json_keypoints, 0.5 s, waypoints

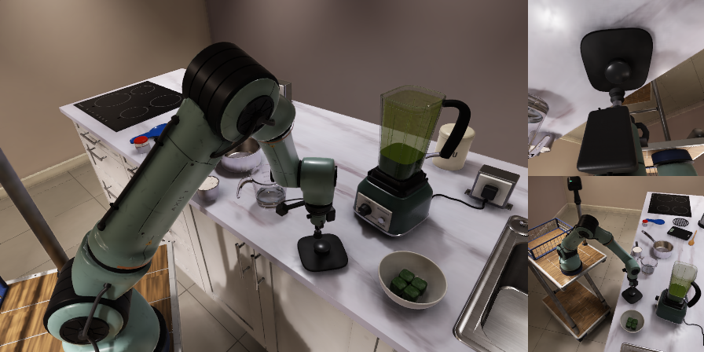R 746 90 76, 2 -1 -100, 0 -100 1, 40. Camera 472 -466 711, 20 79 -58, 96 -29 -7
{"arm": {"points": [743.8, 90.4, 195.9, 746.1, 119.6, 75.7, 746.1, 59.6, 76.1]}}

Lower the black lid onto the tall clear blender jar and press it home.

{"arm": {"points": [707.4, 94.7, 151.4, 717.5, 102.9, 31.7, 717.5, 82.9, 32.0]}}
